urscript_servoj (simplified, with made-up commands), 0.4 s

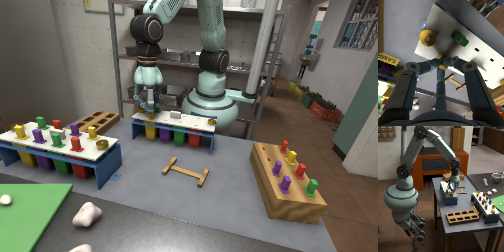R joints 18 15 113 5 45 -118, 403 -129 129, 0 2 -100, -11 99 2, 9, tips 0 -11 145, 12 7 146, -12 7 146. Torso joints 280. Base. Camera 947 177 383, -86 -24 -45, -31 95 8
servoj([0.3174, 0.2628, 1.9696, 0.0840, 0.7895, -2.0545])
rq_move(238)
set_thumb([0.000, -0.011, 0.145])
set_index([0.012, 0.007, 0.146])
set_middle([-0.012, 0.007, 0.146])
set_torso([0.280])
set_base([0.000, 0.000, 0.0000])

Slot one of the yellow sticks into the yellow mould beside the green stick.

servoj([0.3171, 0.2652, 1.9707, 0.0841, 0.7850, -2.0541])
rq_move(221)
set_thumb([0.000, -0.016, 0.146])
set_index([0.016, 0.009, 0.146])
set_middle([-0.015, 0.009, 0.146])
set_base([0.000, 0.000, 0.0001])
